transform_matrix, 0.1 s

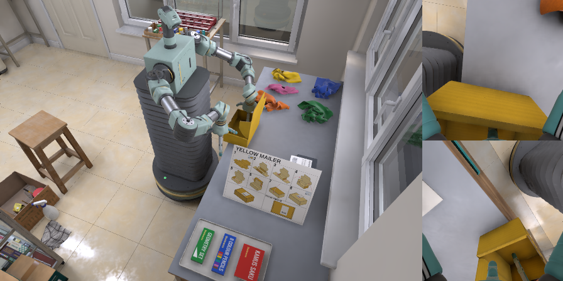R 383 -206 872, -3 -2 -100, -39 92 -1, 142, tips 0 -108 128, 94 55 129, -96 55 129. L 453 171 781, -4 31 -95, 78 60 17, 142, tips 0 104 131, 88 -51 133, -97 -56 127. Base. Camera 753 -1170 2036, -27 61 -75, 93 37 -3
right matrix: -0.920 -0.391 -0.028 0.383 -0.391 0.920 -0.024 -0.206 0.035 -0.012 -0.999 0.872; gripper: 0.142; thumb: 0.000 -0.108 0.128; index: 0.094 0.055 0.129; middle: -0.096 0.055 0.129
left matrix: -0.626 0.779 -0.037 0.453 0.733 0.603 0.314 0.171 0.267 0.169 -0.949 0.781; gripper: 0.142; thumb: 0.000 0.104 0.131; index: 0.088 -0.051 0.133; middle: -0.097 -0.056 0.127
base: 0.000 0.000 0.000

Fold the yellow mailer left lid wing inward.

right matrix: -0.924 -0.370 -0.099 0.359 -0.359 0.927 -0.108 -0.188 0.132 -0.064 -0.989 0.875; thumb: 0.000 -0.109 0.127; index: 0.095 0.055 0.129; middle: -0.096 0.056 0.129
left matrix: -0.623 0.781 -0.047 0.454 0.720 0.595 0.358 0.163 0.308 0.189 -0.933 0.817; index: 0.089 -0.052 0.132; middle: -0.091 -0.053 0.133
base: 0.000 0.000 0.001
